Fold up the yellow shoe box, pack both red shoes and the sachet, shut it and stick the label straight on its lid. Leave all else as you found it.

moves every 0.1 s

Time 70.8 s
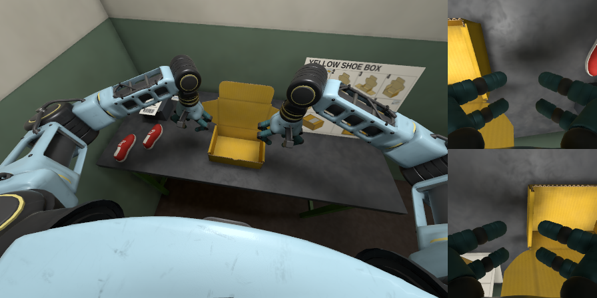C560 R543606317500600501401500516030t519477609i519524609m481524609r481476609e605566275 L467613339489599503403489523031t519524609i519477609m481476609r481524608e406568301

L450507508501503506500
L463506505501502504500
L478504503
hold
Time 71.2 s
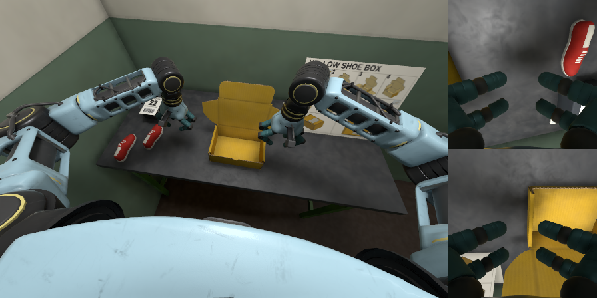C560 R543605317500600500401500516030t519477609i519524609m481524609r481476609e606565275 L454615342484599504405484525031t519524609i519477609m481476609r481524608e399567296

hold
hold
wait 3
R501500498 L500499498
L500499497
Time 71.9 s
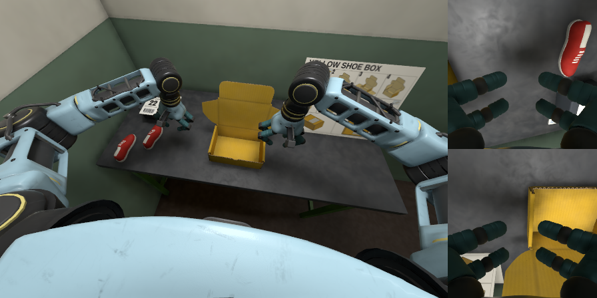C560 R543605317500600500401500516030t519477609i519524609m481524609r481476609e605565275 L452616342484599504405483525031t519524609i519477609m481476609r481524608e398567296

hold
hold
R500500498
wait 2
Lt500500501i500499501m500500501r500501501
Lt500505507i500494507m500495507r500505507
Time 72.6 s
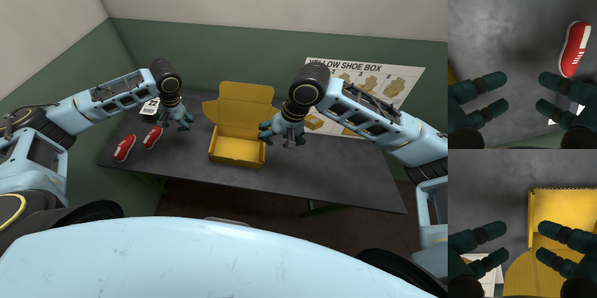C560 R543606316500600500401500516030t519477609i519524609m481524609r481476609e606565275 L452615342484599504405483525031t519524609i519476609m481476609r481524609e398567296

Lt500517517i500482518m500482518r500518518
Lt500531520i500467521m500467521r500533521
Lt500534515i500467516m500467516r500533516
Li500473507m500473507r500527507
